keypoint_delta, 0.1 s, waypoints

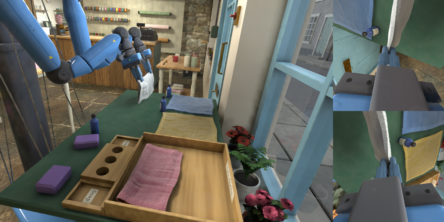R -120 256 949, 40 91 -6, 90 -41 -14, 9. L -87 256 1145, 40 91 -7, -90 41 15, 5. Base. Camera 1189, 2 40 91, 100 -6 0

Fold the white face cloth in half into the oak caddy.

R499476472517493497508494498 L500476472517494497508495498 B500499500
